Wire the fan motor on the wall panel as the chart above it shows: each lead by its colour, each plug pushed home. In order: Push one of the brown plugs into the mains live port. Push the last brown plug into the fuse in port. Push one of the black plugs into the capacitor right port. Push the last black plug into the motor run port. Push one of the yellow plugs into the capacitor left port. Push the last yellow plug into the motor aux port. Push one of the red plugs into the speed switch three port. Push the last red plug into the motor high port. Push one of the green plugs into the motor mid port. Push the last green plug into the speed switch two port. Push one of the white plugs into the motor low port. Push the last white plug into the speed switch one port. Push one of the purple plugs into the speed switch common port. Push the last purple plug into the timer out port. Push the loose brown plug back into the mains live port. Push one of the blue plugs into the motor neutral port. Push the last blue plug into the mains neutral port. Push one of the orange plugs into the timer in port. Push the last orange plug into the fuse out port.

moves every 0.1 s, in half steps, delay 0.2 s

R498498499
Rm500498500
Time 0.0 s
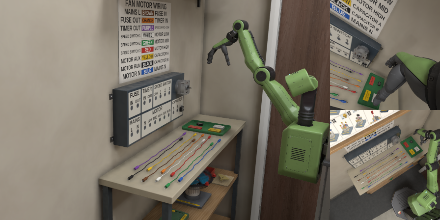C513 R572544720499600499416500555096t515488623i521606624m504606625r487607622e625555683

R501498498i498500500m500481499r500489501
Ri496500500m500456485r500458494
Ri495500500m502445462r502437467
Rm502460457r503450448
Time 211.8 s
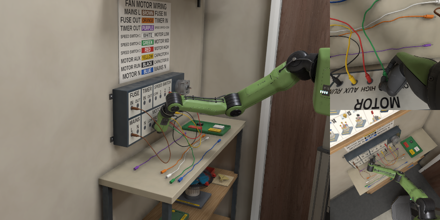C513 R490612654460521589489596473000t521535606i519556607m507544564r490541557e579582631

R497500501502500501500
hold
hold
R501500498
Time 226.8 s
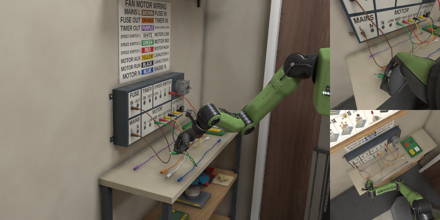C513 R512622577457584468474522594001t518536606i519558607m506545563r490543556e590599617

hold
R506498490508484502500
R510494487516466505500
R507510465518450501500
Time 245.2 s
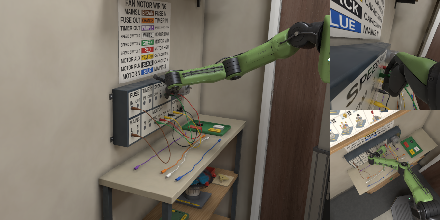C513 R504583676475582551544463582000t514537605i518557609m507545562r490543556e578541641

hold
hold
hold
hold
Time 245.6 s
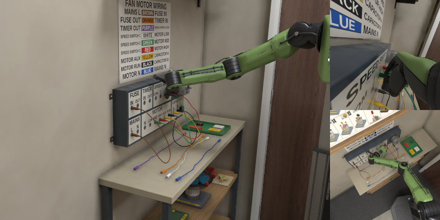C513 R504583676475582551544463582000t514537605i518557609m507545562r490543556e578541641

hold
hold
hold
hold
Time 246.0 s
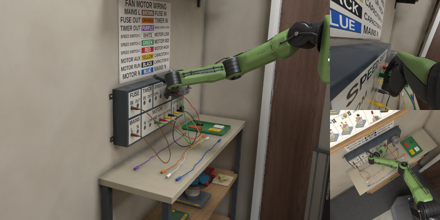C513 R504583676475582551544463582000t514537605i518557609m507545562r490543556e578541641

hold
hold
hold
hold
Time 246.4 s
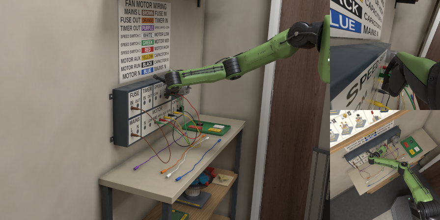C513 R504583676475582551544463582000t514537605i518557609m507545562r490543556e578541641

hold
hold
hold
hold
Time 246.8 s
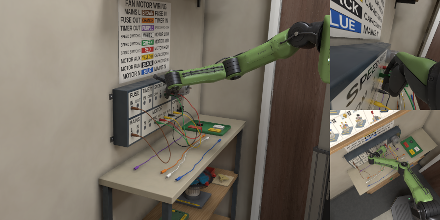C513 R504583676475582551544463582000t514537605i518557609m507545562r490543556e578541641

hold
hold
hold
hold
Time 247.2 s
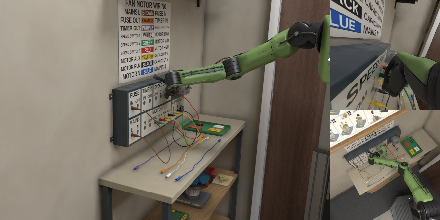C513 R504583676475582551544463582000t514537605i518557609m507545562r490543556e578541641

hold
hold
hold
hold
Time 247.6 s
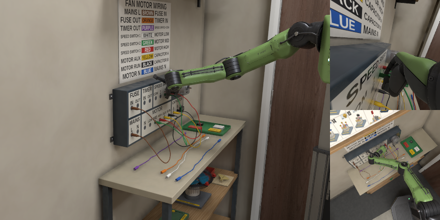C513 R504583676475582551544463582000t514537605i518557609m507545562r490543556e578541641

hold
hold
hold
hold
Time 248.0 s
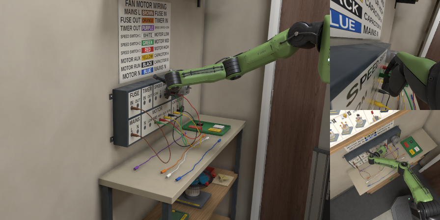C513 R504583676475582551544463582000t514537605i518557609m507545562r490543556e578541641

hold
hold
hold
hold
